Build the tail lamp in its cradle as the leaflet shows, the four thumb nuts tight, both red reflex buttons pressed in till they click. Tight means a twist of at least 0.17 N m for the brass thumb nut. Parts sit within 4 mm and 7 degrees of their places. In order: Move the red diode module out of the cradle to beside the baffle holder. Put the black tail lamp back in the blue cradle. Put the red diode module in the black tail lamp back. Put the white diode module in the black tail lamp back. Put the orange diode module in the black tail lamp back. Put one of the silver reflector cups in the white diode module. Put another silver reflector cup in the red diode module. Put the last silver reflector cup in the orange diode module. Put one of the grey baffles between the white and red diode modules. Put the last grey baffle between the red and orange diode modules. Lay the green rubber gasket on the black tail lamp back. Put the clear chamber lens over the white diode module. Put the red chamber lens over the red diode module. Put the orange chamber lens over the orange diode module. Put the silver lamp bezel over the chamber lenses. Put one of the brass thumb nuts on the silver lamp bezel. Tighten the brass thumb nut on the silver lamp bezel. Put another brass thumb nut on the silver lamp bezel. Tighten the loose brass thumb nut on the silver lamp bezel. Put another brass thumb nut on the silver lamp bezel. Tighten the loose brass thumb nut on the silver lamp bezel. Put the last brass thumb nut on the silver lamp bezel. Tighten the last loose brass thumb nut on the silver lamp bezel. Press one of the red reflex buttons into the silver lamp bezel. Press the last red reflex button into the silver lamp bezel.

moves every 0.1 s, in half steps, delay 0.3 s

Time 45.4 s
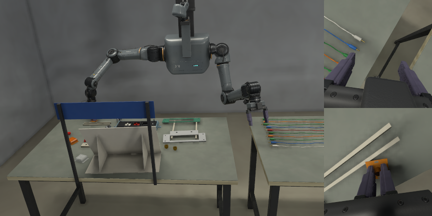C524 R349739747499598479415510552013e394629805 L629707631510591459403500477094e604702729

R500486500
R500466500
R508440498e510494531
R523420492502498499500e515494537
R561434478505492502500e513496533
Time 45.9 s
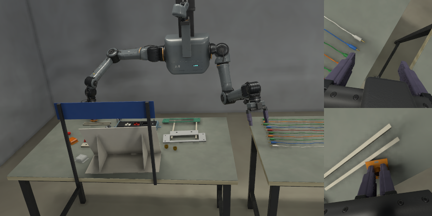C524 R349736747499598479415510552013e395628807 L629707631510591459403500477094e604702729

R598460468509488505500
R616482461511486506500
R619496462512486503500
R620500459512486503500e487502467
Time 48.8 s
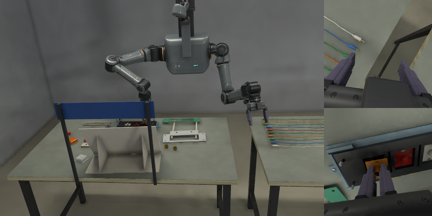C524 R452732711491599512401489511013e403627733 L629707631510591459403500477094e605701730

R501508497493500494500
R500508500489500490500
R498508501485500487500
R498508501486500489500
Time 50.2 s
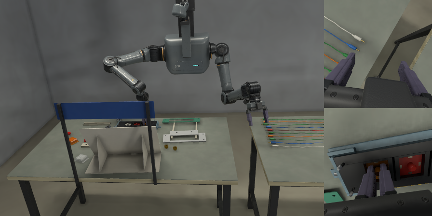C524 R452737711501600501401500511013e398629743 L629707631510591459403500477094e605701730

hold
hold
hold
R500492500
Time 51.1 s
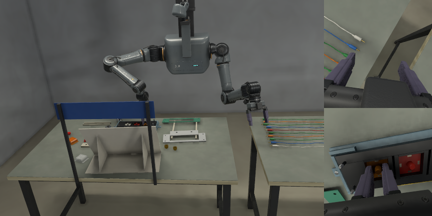C524 R452733711501600501401500511021e397627745 L629707631510591459403500477094e605701730

R383486500500500500540
R375498501500500500540
R376500498500500500529
R377500498
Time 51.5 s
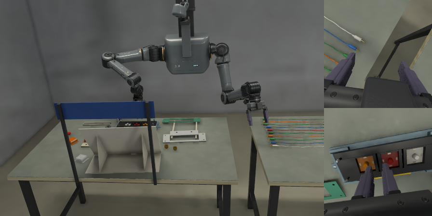C524 R437722710500600500401500511030e391625763 L629707630510591459403500477094e605701730

R376500498
R375502501
R385508500
R402520499
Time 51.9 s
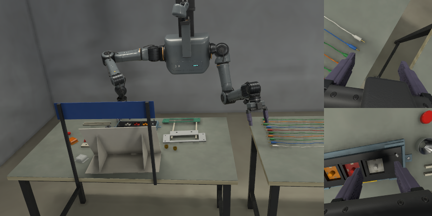C524 R409722710501600500401501511066e390626776 L629707631510591459403500477094e605701730

R433528498
R471532498
R494526501
hold
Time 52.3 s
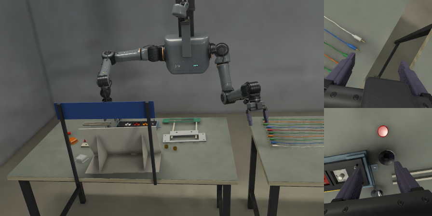C524 R385725711501600501401501511066e390627777 L629707631510591459403500477094e605701730

hold
hold
hold
R502510499500500500490
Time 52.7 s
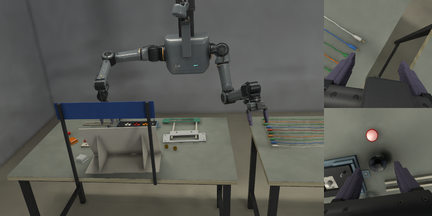C524 R384729711500600501401500511066e390627776 L629707631510591459403500477094e605701730

R502522499
R500534500
R501540502
R501534502
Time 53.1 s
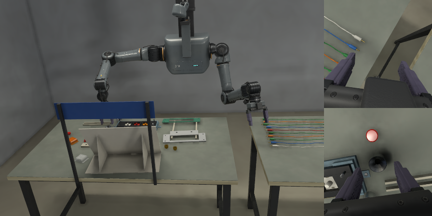C524 R384731711500600501401500511066e390627775 L629707631510591459403500477094e605701730

R500520500
R499508498
hold
hold
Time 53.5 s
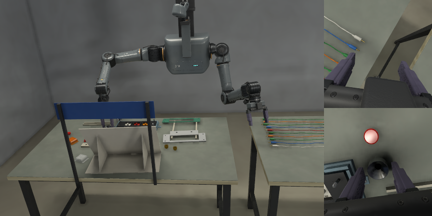C524 R384738711500600501401500511056e390629772 L629707631510591459403500477094e605701730

R500500500500500500477
hold
hold
hold
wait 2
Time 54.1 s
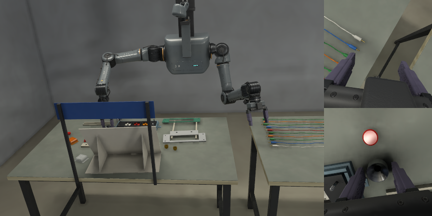C524 R383739711500600500401500511055e390629772 L629707631510591459403500477094e605701730

hold
hold
R501486502
R503468501
R506440499
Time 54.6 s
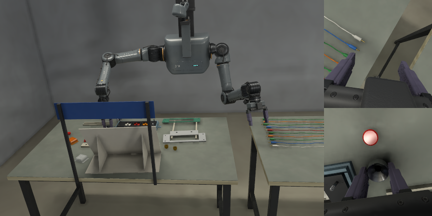C524 R384739711500600500401500511043e390629772 L629707631510591459403500477094e605701730

R518420500
R554428506
R591448511
R614474513
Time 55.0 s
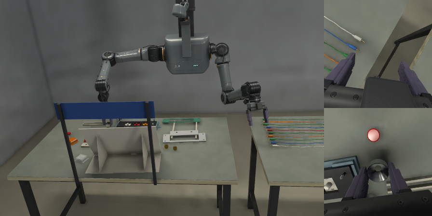C524 R385729711500600500401500511043e390628775 L629707631510591459403500477094e605701730

R619496513
R603520512
R579538507
R545540506
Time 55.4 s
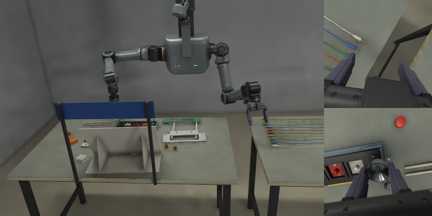C524 R405719713500600500401500511043e390626780 L629707631510591459403500477094e605701730

R514532502
R500518500
hold
hold
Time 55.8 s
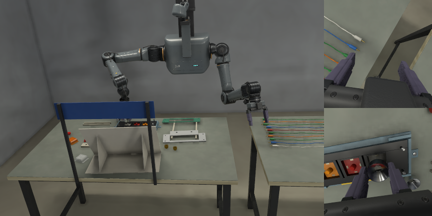C524 R419728714500600501401500511043e390628774 L629707631510591459403500477094e605701730

R500500500
hold
R500504500
R500508500
R500508500
R502508499
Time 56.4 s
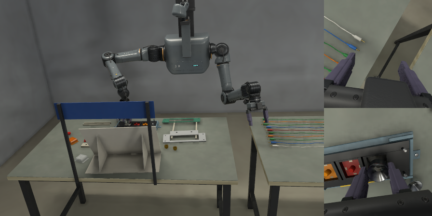C524 R419729714500600500401500511043e390628773 L629707631510591459403500477094e605701730

R502510499
R500510500
R498510501
R498510501
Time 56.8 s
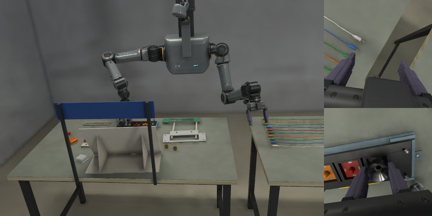C524 R420731714500600500401500511043e390628772 L629707631510591459403500477094e605701730

R500510500
R502510499e498494492
R500508500
R499506498500500500514
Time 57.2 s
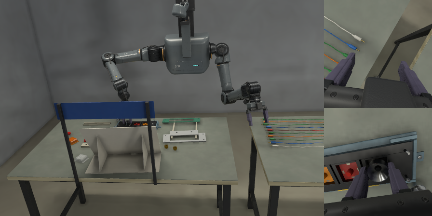C524 R419733714500600501401500511043e390629772 L629707631510591459403500477094e605701730

R501504502500500500507
hold
R500502500
hold
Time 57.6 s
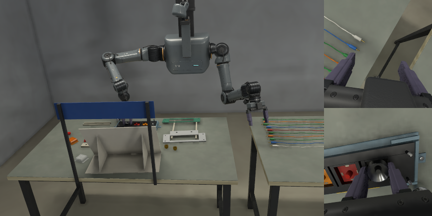C524 R419734714500600500401500511043e390628771 L629707631510591459403500477094e605701730

hold
hold
hold
hold
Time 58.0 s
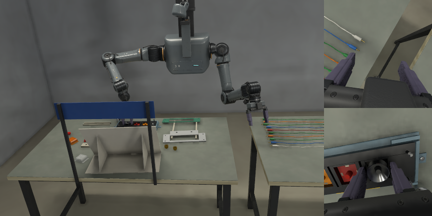C524 R419735714500600500401500511050e390628771 L629707631510591459403500477094e605701730

R500484500
R497464504
R482446519
R467440542500500500516
R443460571
R425490590
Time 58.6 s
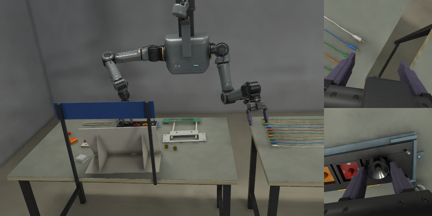C524 R419729715500600500401500511050e390627776 L629707630510591459403500477094e605701730

R428512591e521510612
R440524574
R465532543
R485532516
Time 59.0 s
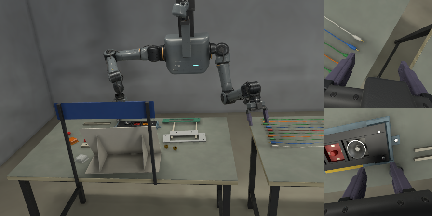C524 R405723732500600500401500511058e393628801 L629707631510591459403500477094e604701730

R498520501
R500506500
hold
hold
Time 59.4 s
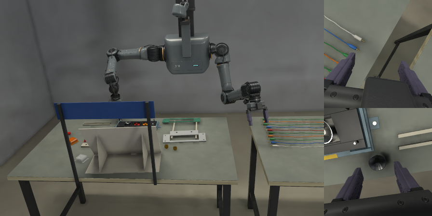C524 R399729740500600500401500511066e394628805 L629707631510591459403500477094e605701730

R502510499500500500491
R502522499
R503532501
R503538501
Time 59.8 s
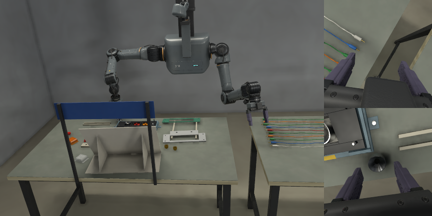C524 R399730740500600500401500511066e394628805 L629707631510591459403500477094e605701730

R500534500
R500522500
hold
hold
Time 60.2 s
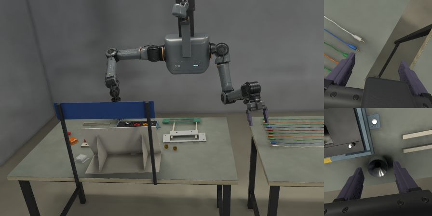C524 R399737740500600501401500511057e393628801 L629707631510591459403500477094e605701730

R500500500500500500477
hold
hold
hold
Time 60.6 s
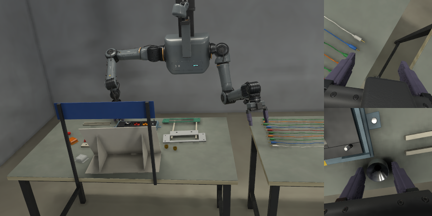C524 R399739740500600500401500511051e393628800 L629707631510591459403500477094e605701730

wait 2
R500486500
R502470499
R503446496e507506525
R511426490
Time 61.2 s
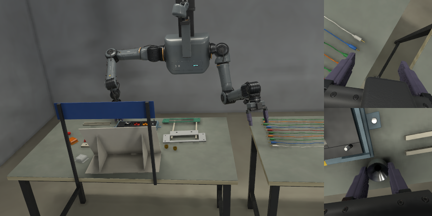C524 R400739740500600501401500511042e393628801 L629707631510591459403500477094e605701730

R539426471
R566442452
R585466436
R595488429
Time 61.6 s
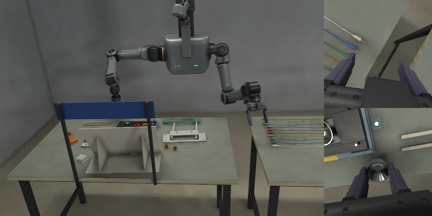C524 R402725738500600500401500511042e394628804 L629707631510591459403500477094e605702730

R598500430
R592506433
R576522445
R555540461
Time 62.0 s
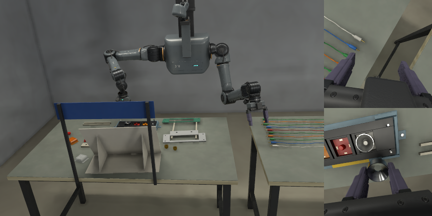C524 R421719724500600501401500511042e390627781 L629707631510591459403500477094e605702730

R529542482
R508532494
R500516500
hold
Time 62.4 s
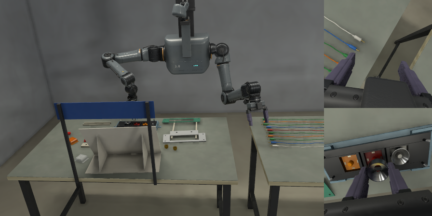C524 R436725713500600501401500511042e392628762 L629707630510591459403500477094e605702730

R500500500
hold
hold
R500502500
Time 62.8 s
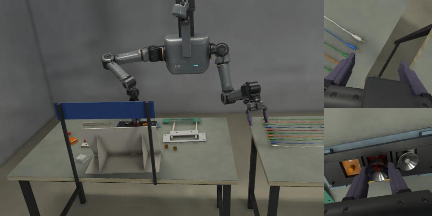C524 R436729713500600500401500511042e392629762 L629707631510591459403500477094e605702730

R500506500
R500510500
R498510501
R498508501
R500508500
R500510500
